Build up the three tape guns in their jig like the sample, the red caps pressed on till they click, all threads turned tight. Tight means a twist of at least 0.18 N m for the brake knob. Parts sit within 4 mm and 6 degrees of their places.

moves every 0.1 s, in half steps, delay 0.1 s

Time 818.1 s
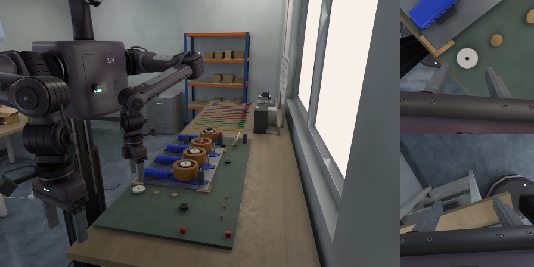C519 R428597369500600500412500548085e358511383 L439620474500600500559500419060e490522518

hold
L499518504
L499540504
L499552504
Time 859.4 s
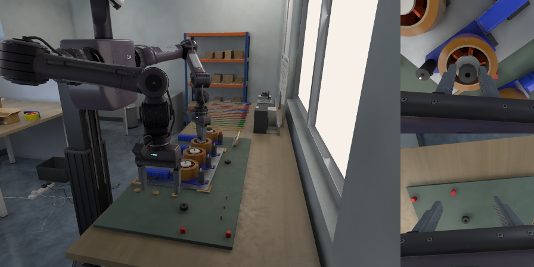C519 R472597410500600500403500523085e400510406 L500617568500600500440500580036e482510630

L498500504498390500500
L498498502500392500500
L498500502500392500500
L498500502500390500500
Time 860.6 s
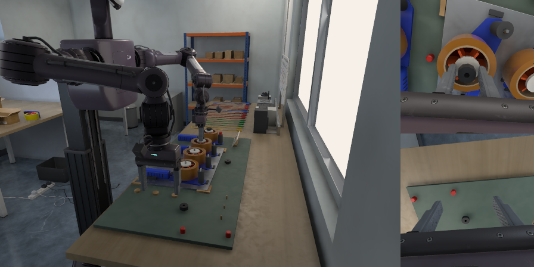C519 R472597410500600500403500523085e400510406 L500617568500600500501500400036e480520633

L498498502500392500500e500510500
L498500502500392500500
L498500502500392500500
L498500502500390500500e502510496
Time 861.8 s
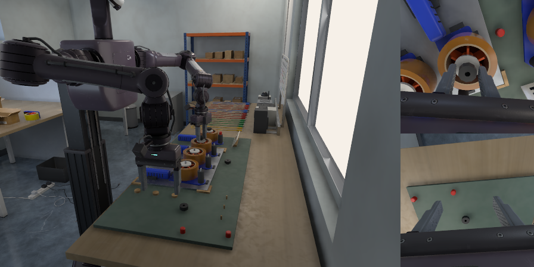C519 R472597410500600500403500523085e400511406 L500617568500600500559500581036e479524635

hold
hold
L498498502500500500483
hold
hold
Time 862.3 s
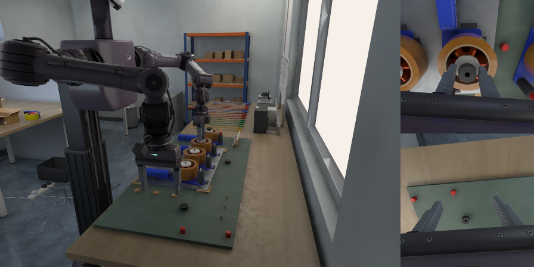C519 R472597410500600500403500523085e400511406 L500617568500600500533500594036e479525635

hold
hold
hold
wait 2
L498500500500548500500e504490498
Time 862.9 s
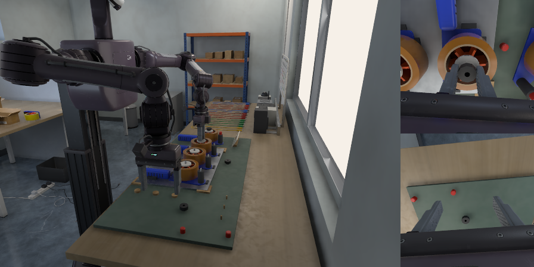C519 R472597410500600500403500523085e400511406 L500617568500600500533500594028e479525635

L498500500500594500500
L498500500500608500500
L498500502500608500500e504490496
L498500502500610500500
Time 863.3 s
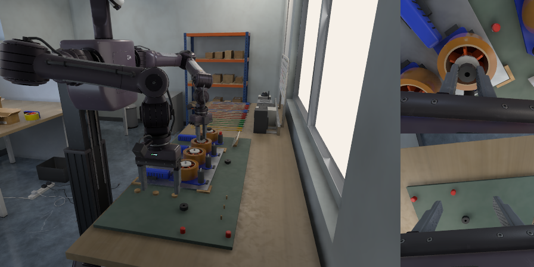C519 R472597410500600500403500523085e400510406 L500617568500600500584500554028e480524634

L498500502500610500500
L498500502500608500500e506488492
L498500502500610500500
L498500502500610500500
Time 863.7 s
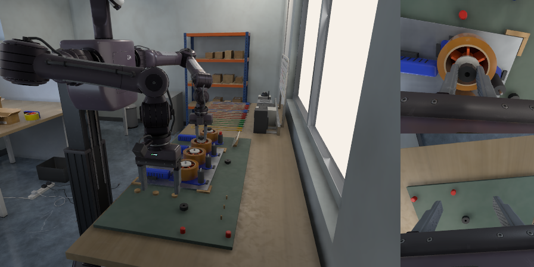C519 R472597410500600500403500523085e400510406 L500617568500600500596500473028e480521634

L498500502500608500500e506488492
L498500502500608500500
L498500502500610498500
L498500500500610498500e506486492
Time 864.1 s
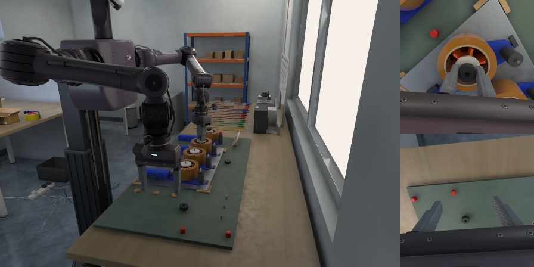C519 R472597410500600500403500523085e400510406 L500617568500600500554500416028e481518633

L498500500500610500500
L498500500500610500500
L498500502500608500500
L498500502500610500500e506482490
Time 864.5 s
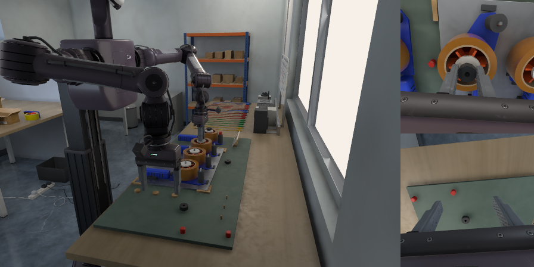C519 R472597410500600500403500523085e400510406 L500617568500600500463500407028e481516632

L498500500500610500500
L498500500500608500500
L498500500500608500500
L498500500500610500500e502502498
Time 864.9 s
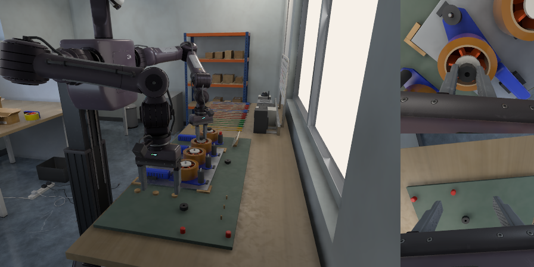C519 R472597410500600500403500523085e400510406 L500617568500600500410500456028e482512631

L498500500500610500500
L498500500500610500500
L498500500500610500500
L498500500500610500500
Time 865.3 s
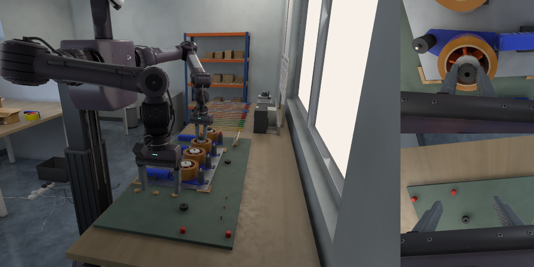C519 R472597410500600500403500523085e400510406 L500617568500600500407500537028e482512630

L498500500500602500510e506482488
L498500500500562500507
L498500502500520500500
hold
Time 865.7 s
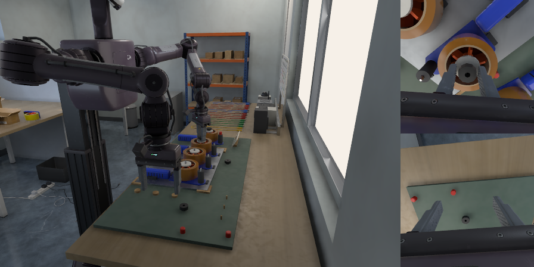C519 R472597410500600500403500523085e400510406 L500617568500600500453500588039e483509628

hold
hold
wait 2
L498500500498454500500
L498500500498408500500
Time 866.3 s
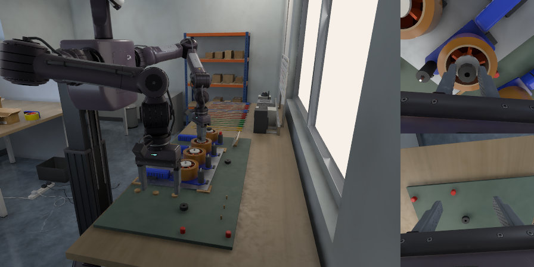C519 R472597410500600500403500523085e400510406 L500617568500600500453500588035e483509629

L498500504500392500500
L500498504500390500500e500512502
L500498502500390500500
L498500500500390500500
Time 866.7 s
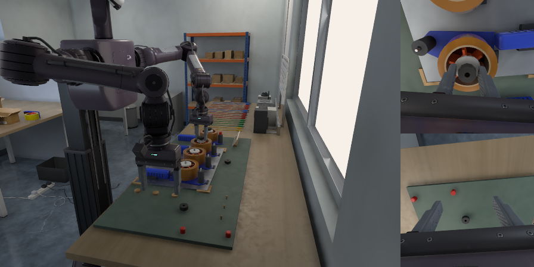C519 R472597410500600500403500523085e400510406 L500617568500600500405500531035e482512631

L498500502500390500500
L498498502500392500500e500512500
L498498502500392500500
L498500502500392500500
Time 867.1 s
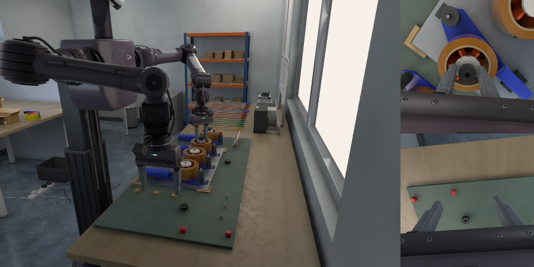C519 R472597410500600500403500523085e400510406 L500617568500600500414500450035e481515632

L498500502500390500500
Re508498502 L498500502500390500500e502510500
L498500502500392500500
L498498500500392500500
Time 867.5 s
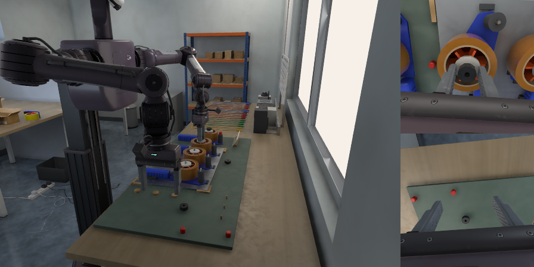C519 R472597410500600500403500523085e400511406 L500617568500600500480500402035e481518633

L498498502500390500500
L498500502500390500500e502506498
L500500502500392500500
L500498502500392500500
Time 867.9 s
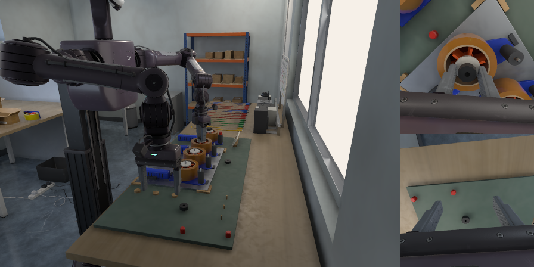C519 R472597410500600500403500523085e400510406 L500617568500600500559500419035e480521634

L498500502500390500500
L498500502500390500500
L498500502500392500500e502508496
L498498500500392500500
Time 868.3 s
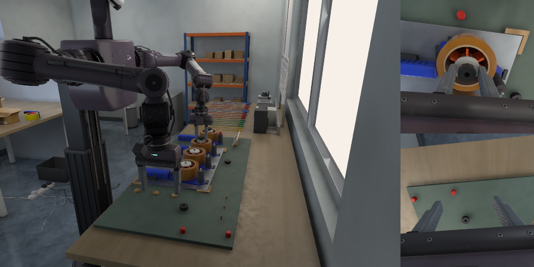C519 R472597410500600500403500523085e400510406 L500617568500600500599500490035e479524634

L498498500500390500500
L498500502500390500500e502496500
L498500502498392500500e504486496
L498498500498400500500
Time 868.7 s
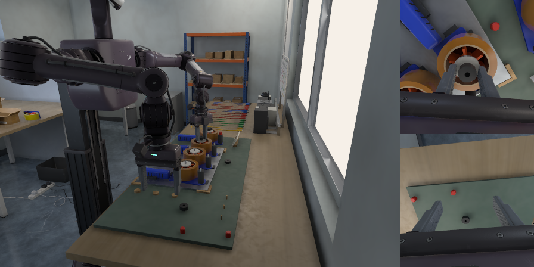C519 R472597410500600500403500523085e400510406 L500618568500600500574500567035e479524634

L496498502500436500500
L498500502500478500500
hold
L498498502500500500484
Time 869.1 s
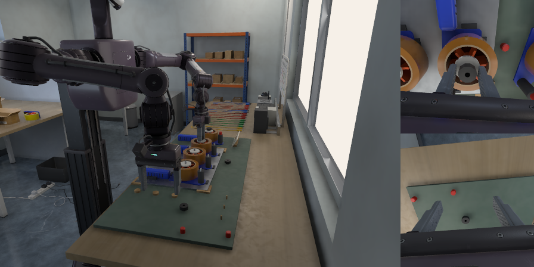C519 R472597410500600500403500523085e400510406 L500617568500600500534500594035e479524635

L498498502
hold
hold
hold
hold
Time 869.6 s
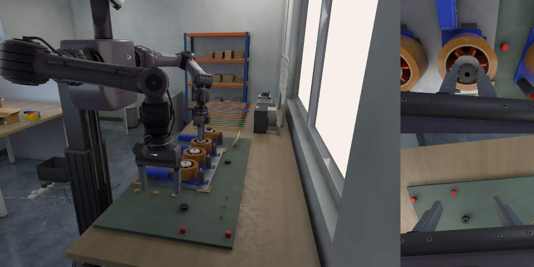C519 R472597410500600500403500523085e400510406 L500617568500600500533500594029e479524634

hold
hold
L498500502500548500500
L498500502500594500500
L498500502500608500500e506486494
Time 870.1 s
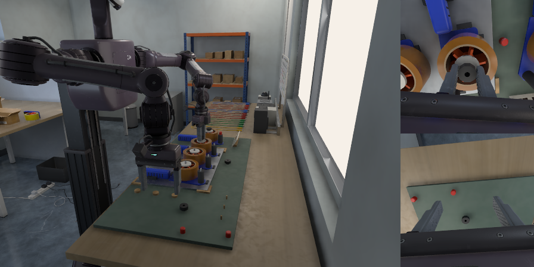C519 R472597410500600500403500523085e400510406 L500617568500600500556500583029e479524634

L498500502500608500500
L498500502500608500500
L498500502500610498500
L498500502500610498500e504490494
